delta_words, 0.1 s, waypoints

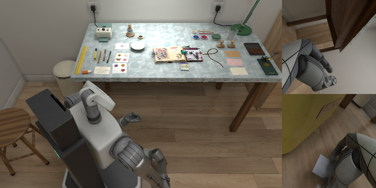R 21 1663 748, -2 100 1, -75 -2 66, 27, tips 15 19 121, 17 79 123, 6 47 80, -11 43 71. L -20 1163 804, 75 -42 -51, -60 -10 -80, 2, tips 16 -37 134, 17 -64 136, 7 -47 80, -11 -44 71. Camera 1666, 0 75 67, 100 0 0

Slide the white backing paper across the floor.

R down 3 tipaway 0 close 17t500500501i501495501m500500500r500500500 L right 0 open 1t500500499i500500500m500500500r500500499
